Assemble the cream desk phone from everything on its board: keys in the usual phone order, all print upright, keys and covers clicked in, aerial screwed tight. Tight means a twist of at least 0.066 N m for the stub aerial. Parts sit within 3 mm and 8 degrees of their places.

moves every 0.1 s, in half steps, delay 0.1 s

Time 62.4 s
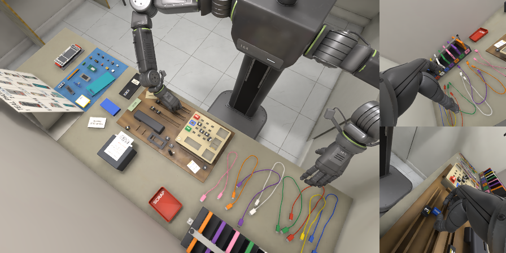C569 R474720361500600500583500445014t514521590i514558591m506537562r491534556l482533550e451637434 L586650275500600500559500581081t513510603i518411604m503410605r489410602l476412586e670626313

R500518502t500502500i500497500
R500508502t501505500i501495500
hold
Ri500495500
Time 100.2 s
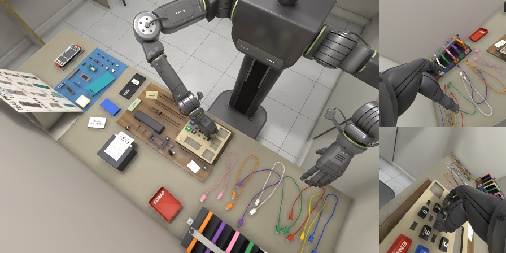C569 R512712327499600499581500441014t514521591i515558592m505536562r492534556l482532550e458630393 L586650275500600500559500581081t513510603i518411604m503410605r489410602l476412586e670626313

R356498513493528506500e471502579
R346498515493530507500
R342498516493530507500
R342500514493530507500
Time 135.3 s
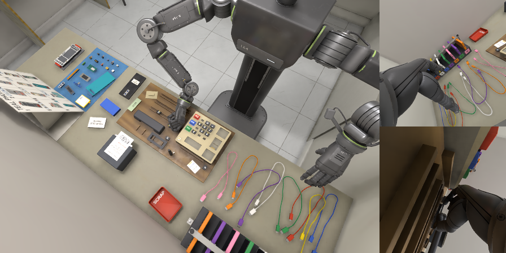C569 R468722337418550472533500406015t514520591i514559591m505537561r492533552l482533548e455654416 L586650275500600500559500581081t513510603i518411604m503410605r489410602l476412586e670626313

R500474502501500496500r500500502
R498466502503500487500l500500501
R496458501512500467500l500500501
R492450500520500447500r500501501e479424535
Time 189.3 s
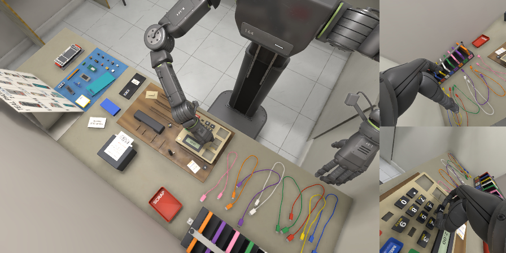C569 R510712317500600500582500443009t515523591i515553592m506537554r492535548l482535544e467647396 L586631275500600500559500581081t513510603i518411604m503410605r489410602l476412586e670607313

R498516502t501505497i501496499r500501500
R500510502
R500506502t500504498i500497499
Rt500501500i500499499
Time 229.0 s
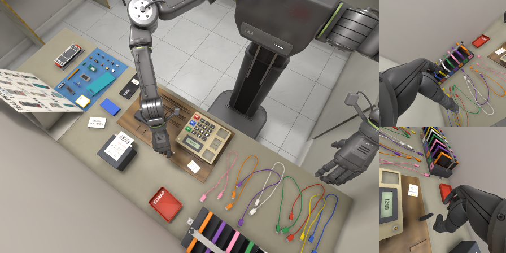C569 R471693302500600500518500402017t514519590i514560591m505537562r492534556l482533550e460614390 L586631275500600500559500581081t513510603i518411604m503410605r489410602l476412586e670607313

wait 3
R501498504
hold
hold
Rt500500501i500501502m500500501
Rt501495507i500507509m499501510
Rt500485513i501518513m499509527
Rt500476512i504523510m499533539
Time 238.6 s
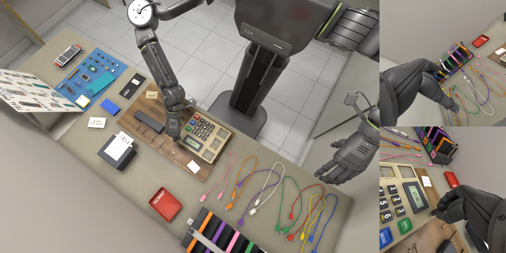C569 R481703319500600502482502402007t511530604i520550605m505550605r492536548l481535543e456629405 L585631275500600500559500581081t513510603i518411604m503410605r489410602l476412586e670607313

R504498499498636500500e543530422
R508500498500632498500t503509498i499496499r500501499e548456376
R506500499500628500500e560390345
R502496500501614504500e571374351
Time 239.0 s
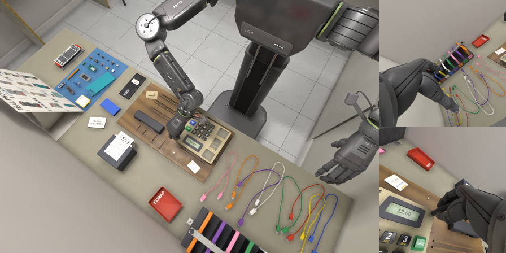C569 R481703318501600500425501434007t511530604i520550605m505549605r492536548l481535543e462634394 L586631275500600500559500581081t513510603i518411604m503410605r489410602l476412586e670607313

R498496500501598506500e572402385
R498494500501564504500t504507497i499495498
R498496500500534502500e530474465
Rm500492497
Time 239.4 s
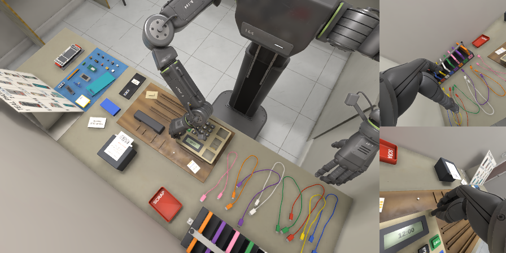C569 R481703318500600499400500494007t512531604i520550605m505550606r492537547l481535543e472617374 L586631275500600500559500581081t513510603i518411604m503410605r489410602l476412586e670607313

hold
R500496502502502500500
hold
hold
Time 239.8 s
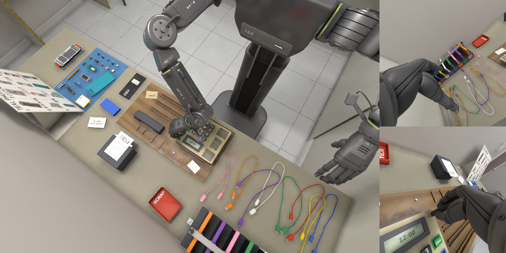C569 R481703318500600499400500499007t513529604i520550605m505548605r492537547l481535543e473616372 L586631275500600500559500581081t513510603i518411604m503410605r489410602l476412586e670607313

Ri499497499m500495497
Rt501504499i500498500m500497499
Rt500499500i500501500m499500500
Rm500501500
Rt500498500i500502500m500502500
Rt500498500i500502500m501502500
R500498502t500497500i500503500m500503500
Ri500501500
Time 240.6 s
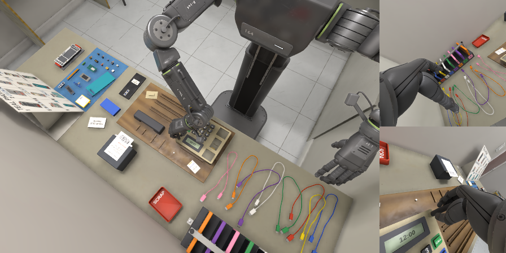C569 R481703318500600500400500500013t512527604i520552605m505551606r492537547l481535543e473616372 L586631275500600500559500581081t513510603i518411604m503410605r489410602l476412586e670607313

hold
Rm500503500r500498502l501498502
Ri500501500m500502499r500499502l500499502
R501500504500484500500r500499504l500498505e500484500
R500498502502458498500r500499503l500500503
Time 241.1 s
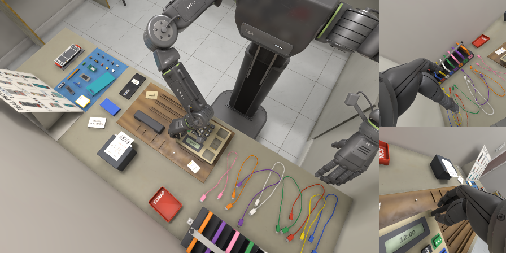C569 R481703318500600500400500500017t512525604i520553605m505555606r492535548l482534544e473616372 L586631275500600500559500581081t513510603i518411604m503410605r489410602l476412586e670607313

R498498502502424498500t500499500r500497504l500500502
R499498504502398498500r500498503l501500501
R499500506500382500500l500500501e438500574
R501498506500374500500r500500501l500500501e427530601 Le498502498
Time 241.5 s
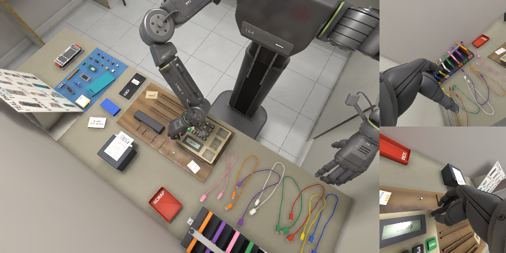C569 R481703318501600501406501466018t512524604i520554605m505555605r492533553l482534547e470612375 L586631275500600500559500581081t513510603i518411604m503410605r489410602l476412586e670606313

R499498506500372500500r500500501l500500501e430540608
R497496505498372500500r500501502l501499502e446522595
R497498505498370498500e463504571
R499498504498370498500e478484543
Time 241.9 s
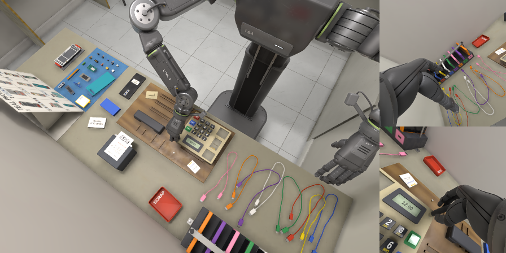C569 R481703318500600503452502412018t512524604i520554605m505555605r492533554l482533549e459615391 L586631275500600500559500581081t513510603i518411604m503410605r489410602l476412586e670607313

R498498502498390498500e494466509
R498496498496422499500
R497494496496452499500
R498496500498466498500e522454459
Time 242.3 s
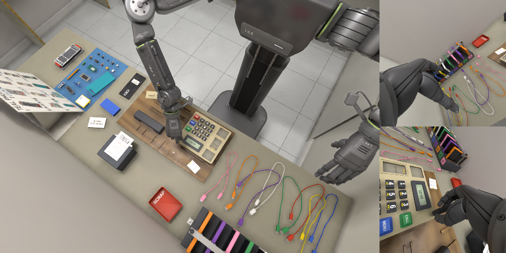C569 R481703319499600502515502401018t512524604i520554605m505555605r492534556l482533550e457612395 L586631275500600500559500581081t513510603i518411604m503410605r489410602l476412586e670607313

R498496502498472500500e516476476
R500498500498474500500
R500498500498474500500
R501498504500472498500
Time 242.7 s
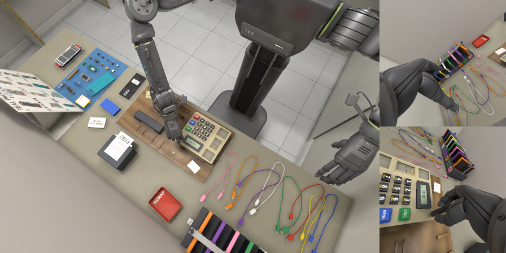C569 R481703318499600501533501406018t512524604i520554605m505555605r492534556l482533550e459607391 L586631275500600500559500581081t513510603i518411604m503410605r489410602l476412586e670607313

R499498504500470498500e483572546
R499498504500456500500e492588538
R499500504500426500500
R497500505500404500500
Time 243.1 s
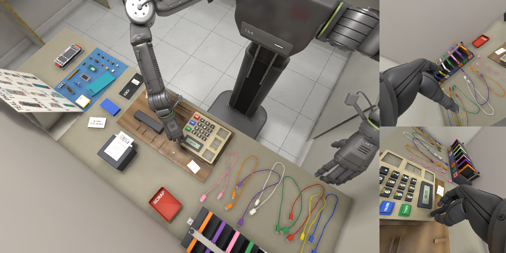C569 R481703318499600501549501413018t512524604i520554605m505555605r492534556l482533550e456618398 L586631275500600500559500581081t513510603i518411604m503410605r489410602l476412586e670607313

R499498504498400498500
R502496502497418496500t501504500i500496500m500496500
R502496502498448498500
Rt500504500i500496500m500496500
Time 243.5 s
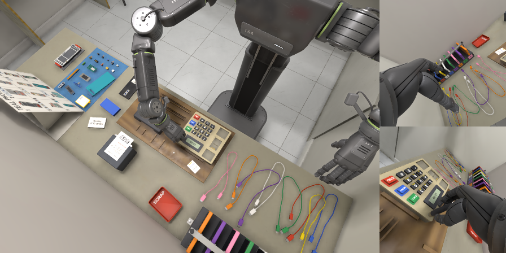C569 R480703318499600500586501449017t512525604i520553605m505554605r492534556l482533550e460630396 L586631275500600500559500581081t513510603i518411604m503410605r489410602l476412586e670607313

Rt500504500i500496500m500496500
Rt500502500i499500500m501500500
Rt501506498i499499499m500499499r500500498l500501498
R500500502t501509497i499497499m500497498l500500498
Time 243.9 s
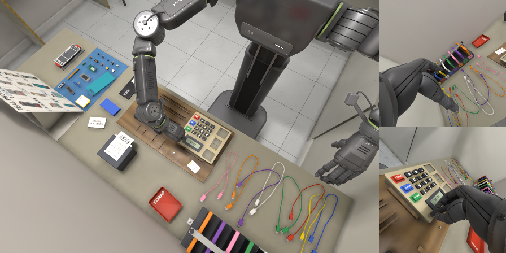C569 R481703318499600500591500458010t512528605i520550605m505550605r492534556l482533550e461631394 L586631275500600500559500581081t513510603i518411604m503410605r489410602l476412586e670607313

Rr500500497
R500500502500512500500t501509498i499495499m500496499l501500498
R500498502500538500500r500500498
R500500502500566500500t500509497r500500498l501500498e477474537
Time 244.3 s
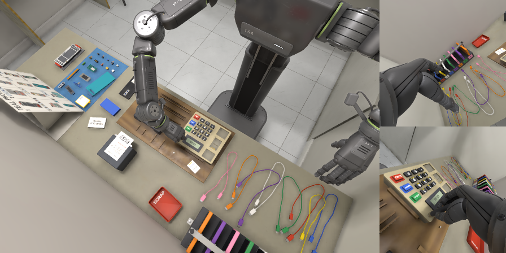C569 R481703318499600500589501455008t513529604i520549605m505549604r492534552l483533547e461631394 L586631275500600500559500581081t513510603i518411604m503410605r489410602l476412586e670607313

R501500504500592502500t500506498i500497499m500498499r500500498l500500498
R501500504500602500500r500500498
R501500504498596498500t501507498i500496499m500497499r500500498l500500498
R503500504497584496500t501508497i499495498r500501498e494444493
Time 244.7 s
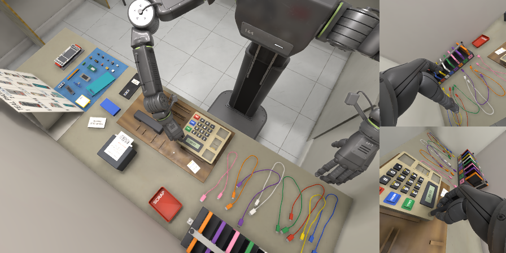C569 R480703318497600502557503418008t512529604i520549605m505550605r492534550l482533545e457624399 L586631275500600500559500581081t513510603i518411604m503410605r489410602l476412586e670607313

R505500503497574496500l500501499e495486507
R507500503499580496500m499496498l500501499e496544529
R503500504500598498500i499497499r499501499
R500498502498618500500t504508498l500501499
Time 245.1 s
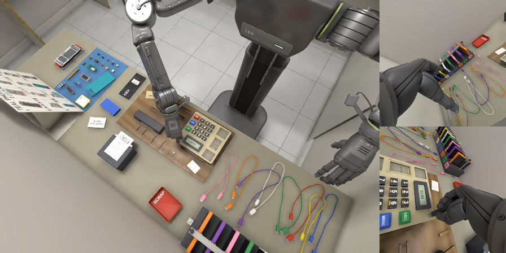C569 R481703318500600502515502401007t510530603i520548604m505550605r492534548l482534544e455620401 L586631275500600500559500581081t513510603i518411604m503410605r489410602l476412586e670607313

R498496500496628503500e521576494
R500496500496632503500e531556461
R500498500496632503500i499496499m500494498r500501499e538534435
R502498500498632502500e544496405
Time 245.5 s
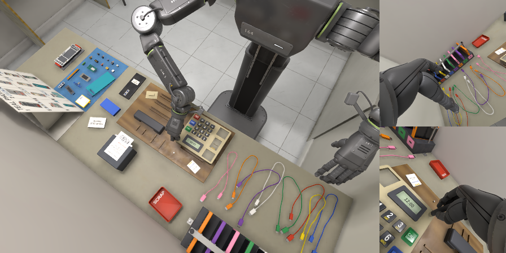C569 R481703318501600502447502415007t512530604i520549605m505550605r491535548l482535543e458632402 L586631275500600500559500581081t513510603i518411604m503410605r489410602l476412586e670607313

R504500499500630500500e556436366
R502498502502624502500e568394353
R498496502503610504500m500495498e575394368
R498496502501584504500t501503499i500497499m500497499e565428407
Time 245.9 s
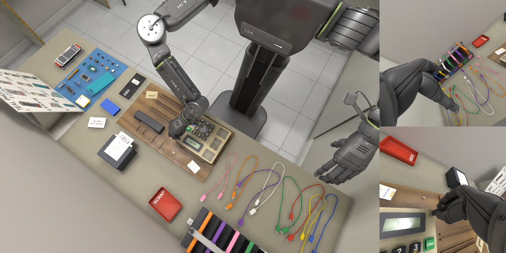C569 R481703318502600500404502471007t512531604i520550605m504551605r491536547l482535543e465626384 L585631275500600500559500581081t513510603i518411604m503410605r489410602l476412586e670607313

R498496502501550504500t500499500i500499500m500499500
R498496502t500499500i500501500m500501500
R499496504502508500500t500498500i500502500m500502500
Rt500498500i500503500m500503500
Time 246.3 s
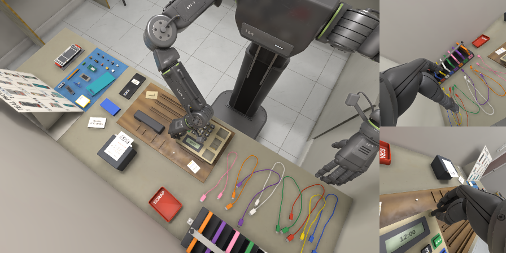C569 R481703318500600500400500499010t512529604i520550605m504552605r491536547l482535543e473616372 L586631275500600500559500581081t513510603i518411604m503410605r489410602l476412586e670607313

hold
Rm500501500
R500500502t501498500i500502500r500500503l500500502
Rt501497501m501500500r500499503l500499503
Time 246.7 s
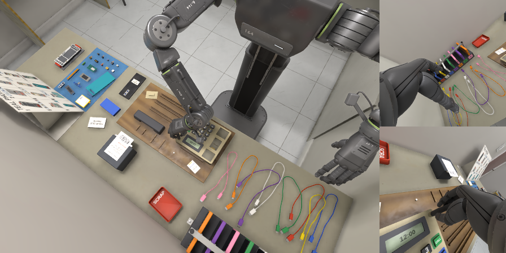C569 R481703318500600501400500500014t512527604i520553605m504554605r491536547l482535543e473616372 L586631275500600500559500581081t513510603i518411604m503410605r489410602l476412586e670607313

Rr500498506l500498505
Rm501501500l500499503
Rr500500503l500500502
Rr500500502l501500501
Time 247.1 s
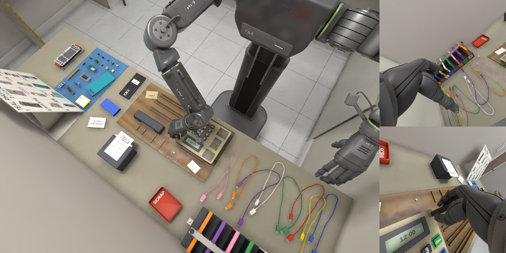C569 R481703318501600501400501500018t512524605i520554605m506555605r492534553l482533548e473616372 L586631275500600500559500581081t513510603i518411604m503410605r489410602l476412586e670607313

Rr500500502l501500501
R499498504500496500500l500500501e502494498
R499500504498472500500l500500501e498478500
R497502505498440500500l500500501
R497502507498406500500
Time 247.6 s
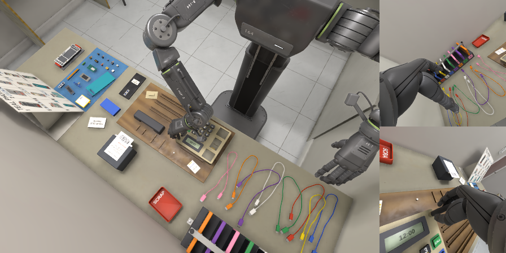C569 R481703318500600501400500496018t512524605i520554605m506555605r492534555l482533549e473615372 L586631275500600500559500581081t513510603i518411604m503410605r489410602l476412586e670607313

R500502508500380500500e439492570
R499498506500366498500e423518602 Le498504498
R499498506500360498500e424536616
R497496505498358500500e438522607
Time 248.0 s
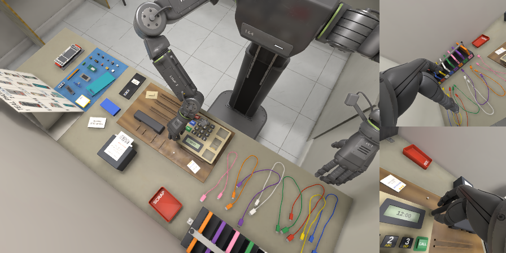C569 R481704318501600501427502432018t513524605i520554605m506555605r492534555l482533550e465613381 L586631275500600500559500581081t513510603i518411604m503410605r489410602l476412586e670607313

R495498505496364501500e458508582
R496496503496394501500e477496548
R498496500496428499500
R498496500498456498500e498488502
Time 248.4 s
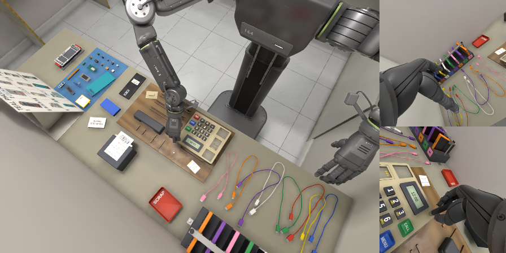C569 R481704319500600501489501401018t513524605i520554605m506555605r492534555l482533550e457615396 L586631275500600500559500581081t513510603i518411604m503410605r489410602l476412586e670607313

R500498500498468498500
R500498502500470498500
R500498502500472500500
R498498502500472500500
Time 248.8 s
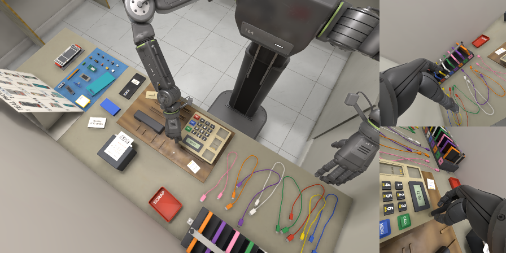C569 R481703318500600500510500401018t513524605i520554605m506555605r492534555l482533550e457612396 L586631275500600500559500581081t513510603i518411604m503410605r489410602l476412586e670606313

R500498502500472500500e519464463
R501500506502470500500e523464461
R508502500500472500500e514488477 Le498502500
R511502494498474500500e484558532 Le500500498
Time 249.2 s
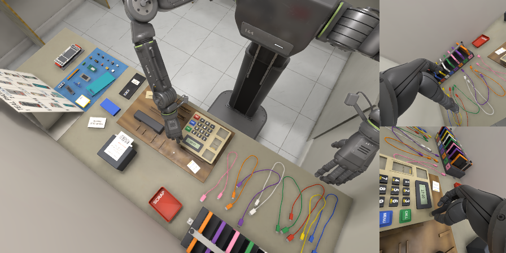C569 R481704319500600501525501403018t513524605i520554605m506555605r492534555l482533550e459606391 L586631275500600500559500581081t513510603i518411604m503410605r489410602l476412586e670607313

R498496498498474500500e468602574
R489496508500472500500
R486494511500472500500
R493496507498472500500
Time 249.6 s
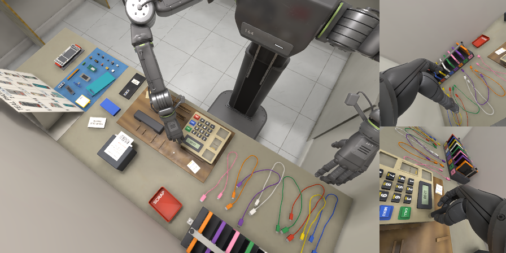C569 R481703318500600501541501409018t513524605i520554605m506555605r492534555l482533550e456617398 L586631275500600500559500581081t513510603i518411604m503410605r489410602l476412586e670607313

R501498504498472500500
R500498502498472500500
R500500502500472500500
R500500502500472500500
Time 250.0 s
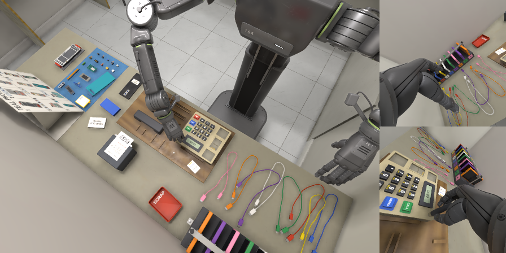C569 R480703318500600500555500416018t513524605i520554605m506555605r492534555l482533550e456623401 L586631275500600500559500581081t513510603i518411604m503410605r489410602l476412586e670607313

R500500502500470500500
R500500502500444500500
R498500502500410500500
R500498502500392498500e542536428
